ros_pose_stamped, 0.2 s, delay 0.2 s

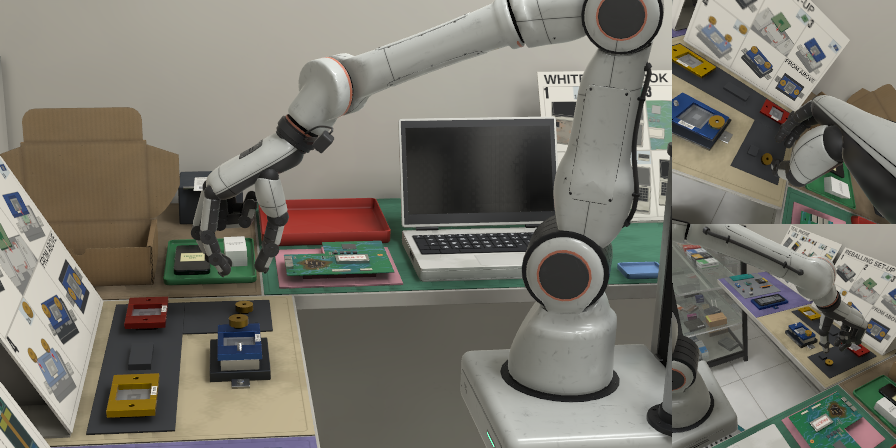R 515 -122 87, 0 0 -100, 100 -9 0, 33, tips 21 39 176, 34 94 178, 9 94 178, -14 57 94, -30 55 85. Base. Camera 550 1448 648, -10 -95 -31, -99 11 1
pose: {position: {x: 0.5154, y: -0.1218, z: 0.0866}, orientation: {x: -0.739, y: -0.673, z: -0.001, w: 0.001}}
gripper: {position: 0.0331}
thumb: {thumb_x: 0.0206, thumb_y: 0.0395, thumb_z: 0.1761}
index: {index_x: 0.0341, index_y: 0.0938, index_z: 0.1780}
middle: {middle_x: 0.0087, middle_y: 0.0939, middle_z: 0.1779}
ring: {ring_x: -0.0138, ring_y: 0.0572, ring_z: 0.0940}
little: {little_x: -0.0300, little_y: 0.0555, little_z: 0.0848}
base: {forward: 0.0000, left: 0.0000, turn_left: 0.000}

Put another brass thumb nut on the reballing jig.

pose: {position: {x: 0.5157, y: -0.1216, z: 0.0742}, orientation: {x: -0.739, y: -0.674, z: 0.000, w: 0.000}}
gripper: {position: 0.0327}
thumb: {thumb_x: 0.0203, thumb_y: 0.0395, thumb_z: 0.1762}
index: {index_x: 0.0341, index_y: 0.0940, index_z: 0.1780}
middle: {middle_x: 0.0087, middle_y: 0.0931, middle_z: 0.1778}
little: {little_x: -0.0304, little_y: 0.0555, little_z: 0.0842}
base: {forward: 0.0001, left: -0.0001, turn_left: 0.000}
